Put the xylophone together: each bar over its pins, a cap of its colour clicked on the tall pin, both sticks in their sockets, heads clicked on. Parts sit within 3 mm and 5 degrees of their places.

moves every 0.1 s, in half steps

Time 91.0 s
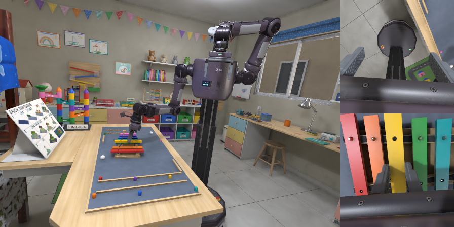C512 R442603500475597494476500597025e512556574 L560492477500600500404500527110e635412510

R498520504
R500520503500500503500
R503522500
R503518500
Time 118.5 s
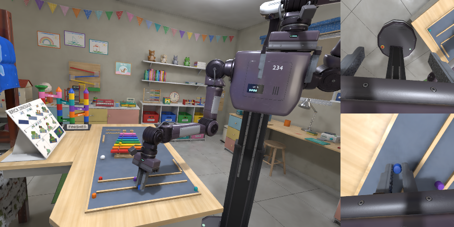C512 R477608402484597479422500562015e557557469 L582492376500600500410500544110e661412396

R469442576500528500500
R457468605500532500500
R452486619500534500500
R450494623501536502500
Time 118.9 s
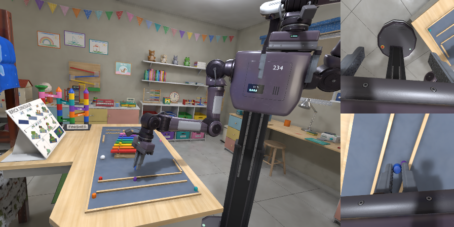C512 R468600423480597483438501578015e561557468 L582492376500600500410500544110e661412396

R451498622501536502500
R450498623501534502500
R450498623500534500500
R451498622500536500500
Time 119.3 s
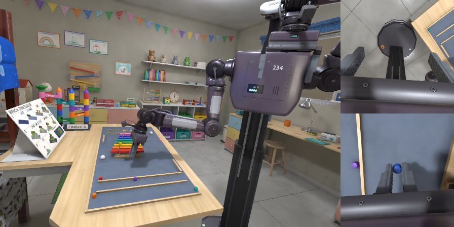C512 R457600450476597489461501592015e559557467 L582492376500600500410500544110e661412396

R451498622503536500500
R451498624503536500500
R453498623501534502500
R453496623501534502500
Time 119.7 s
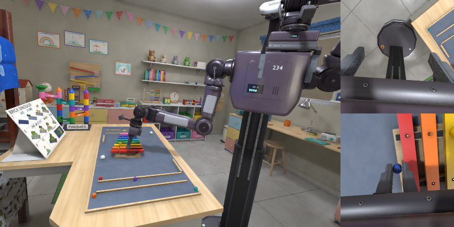C512 R446600477474597496487500599015e549557470 L582492376500600500410500544110e661412396

R453496623500536500500
R454498622500536500500
R454498622501534502500
R454496622501534502500
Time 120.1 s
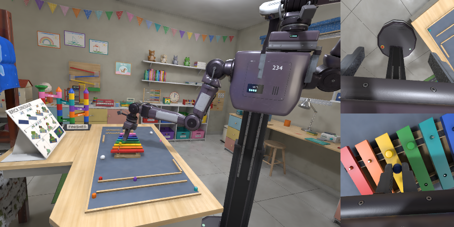C512 R435600504474597503514501599015e535553478 L582492376500600500410500544110e661412396

R456498618501534502500
R461502607501532502500
R472504579502522499500
R485506546502514499500
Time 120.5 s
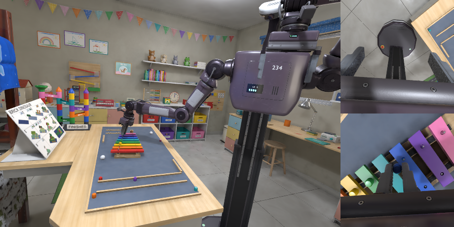C512 R426601527476597509536500593015e523546488 L582492377500600500410500544110e661412396

R496504521 L504500499
R502500506501502502500
hold
hold
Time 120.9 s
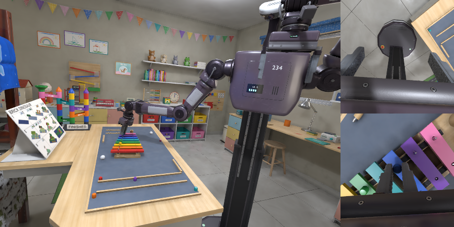C512 R425602529476597510539500592015e522545489 L582492376500600500410500544110e661412396

R502506499
R500514500
R500518500
R503518500
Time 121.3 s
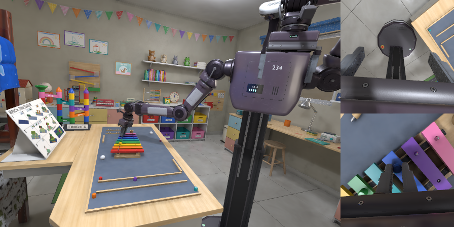C512 R424605529476597510539500592015e521545489 L582492376500600500410500544110e661412396

R504520499
R506528498
R508528497
R509534498
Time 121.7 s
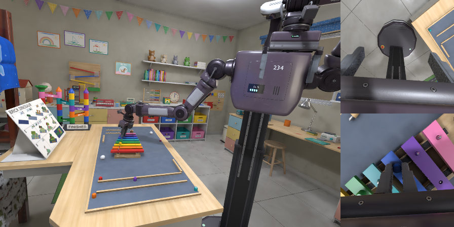C512 R425606529474596511539500592015e522545489 L583492376500600500410500544110e661412396

R509536498
R509534498
R506518498
R503502500
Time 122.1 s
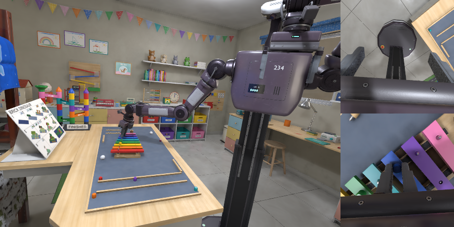C512 R425606529474596511539500592015e522545489 L582493376500600500410500544110e661412396

R503498500
hold
hold
R503498500500500500513
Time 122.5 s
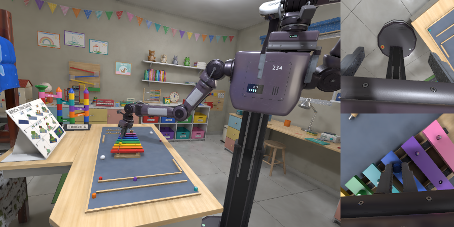C512 R425606529476596510539500592015e521545489 L582492376500600500410500544110e661412396

hold
hold
hold
hold
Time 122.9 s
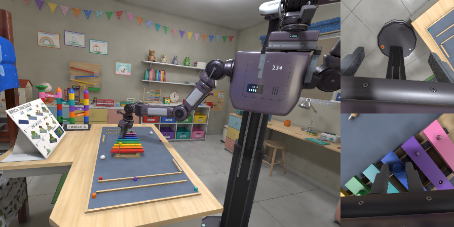C512 R424606529476597510539500592028e521545489 L582492376500600500410500544110e661412396

hold
R503494500
R503480500
R508468494500498500500
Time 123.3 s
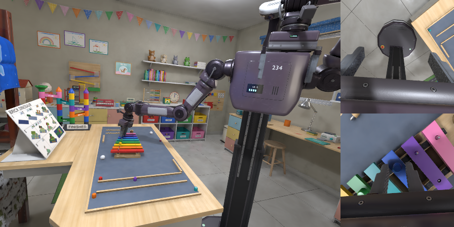C512 R425604529476597510539500592028e522545489 L582492376500600500410500544110e661412396

R538472467508484497500
R569486436517470492500
R589496418520462490500
R595500411519458488500
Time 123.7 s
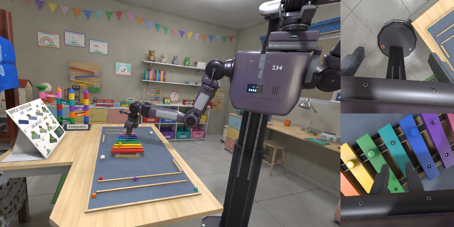C512 R440601515479596517517487598028e537553486 L582492376500600500410500544110e661412396

R595504411519456488500
R594506409519456488500
R594506409516456488500
R594506409514456489500
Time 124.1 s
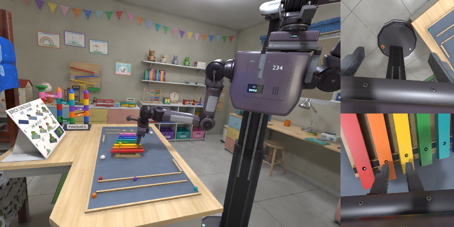C512 R460602495480595523483473595028e559555490 L582492376500600500410500544110e661412396

R594506409514456489500
R594504409513456490500
R595504406508456494500
R595506406504456495500
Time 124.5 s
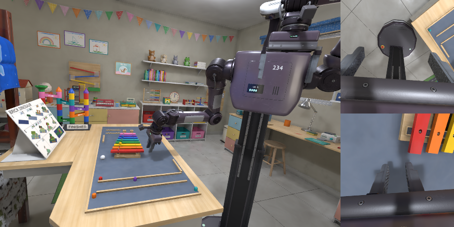C512 R480603475477594524452467581028e571549504 L582492376500600500410500544110e661412396

R593506405496456495500
R594506402490456497500
R594506399485456496500
R594506399479454496500
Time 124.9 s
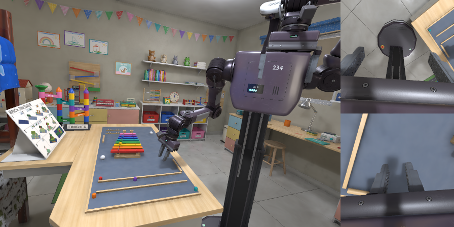C512 R500604453473596509427474563028e573542515 L582492376500600500410500544110e661412396

R596506398475454494500
R599506398476454491500e498492511
R600506400479456488500e499504496
R600504400481456484500e515516474
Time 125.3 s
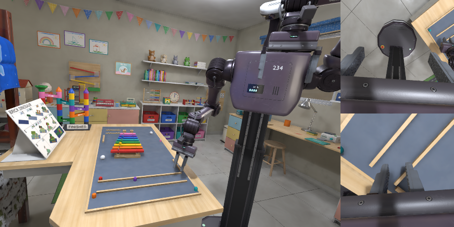C512 R521605431481597485408488538028e573539519 L582492376500600500410500544110e661412396

R598504404484458482500e538528447
R591504414487460482500e548530434
R570502437492470489500
R542500463496482495500
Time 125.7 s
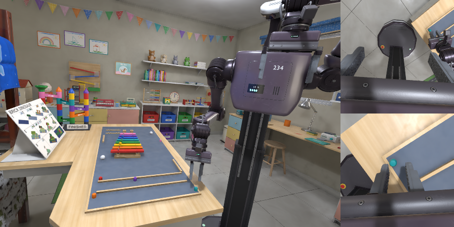C512 R537606415496597475401500513028e578545509 L582492376500600500410500544110e661412396

R519502486499490498500
R506500498
hold
hold
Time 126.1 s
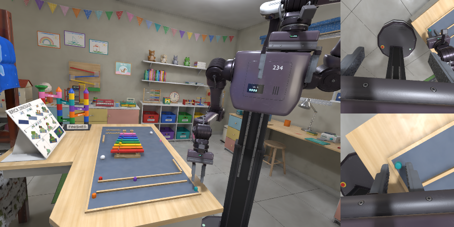C512 R539606414497597474401500510028e577545508 L582492376500600500410500544110e661412396

hold
hold
hold
R500500500
hold
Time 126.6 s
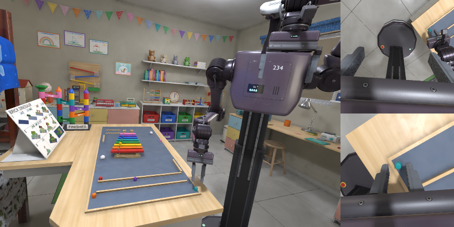C512 R539606414497597474401500511028e577545508 L582492376500600500410500544110e661412396

hold
hold
R502508503500500500503
R501520504
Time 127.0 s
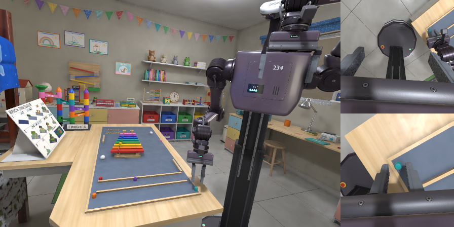C512 R539608414497597474401500511028e577545508 L582492376500600500410500544110e661412396

R499532506
R502540506
R501534504
R501524502
